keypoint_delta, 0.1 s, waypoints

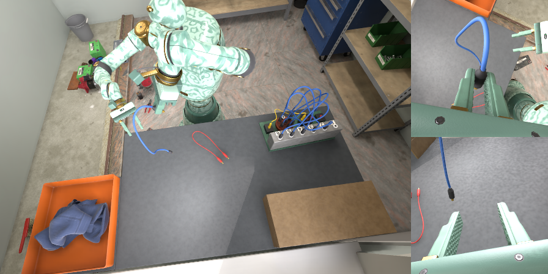R -388 818 463, 47 54 -70, -84 0 -55, 50. L -184 511 367, -44 89 -14, -30 0 95, 14. Base. Camera 1028, -6 89 45, 100 7 0

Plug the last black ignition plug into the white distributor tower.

R500500500500501502501501501 L500500501504500486496500513 B500500500
